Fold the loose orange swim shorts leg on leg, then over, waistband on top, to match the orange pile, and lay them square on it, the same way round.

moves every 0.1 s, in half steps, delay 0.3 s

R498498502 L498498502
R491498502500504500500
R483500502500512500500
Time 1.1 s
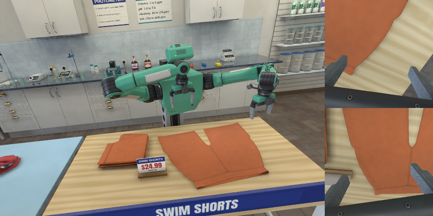C525 R519604476500600501595500532110e429563461 L628624464500600500595500532110e671583546

R475500502500518500500
R469498501500522500500
R465498502500524500500
R463498502500526500500 L500498502
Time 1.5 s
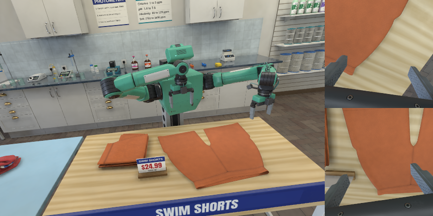C525 R517604476500600501596500527110e428563462 L628624464500600500595500532110e671583546

R461498501500528500500
R459498501500530500500e460504522
R456498502500530500500e457504525
R454498502500532500500
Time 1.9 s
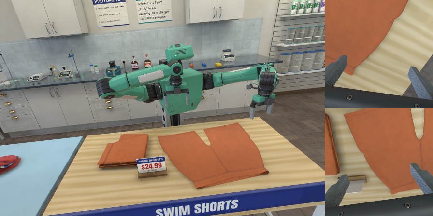C525 R510604476500600501600500509110e421564465 L628624464500600500595500532110e671583546

R452498501500534500500
R452500501500536500500
R451498501500536500500
R450498503500536500500
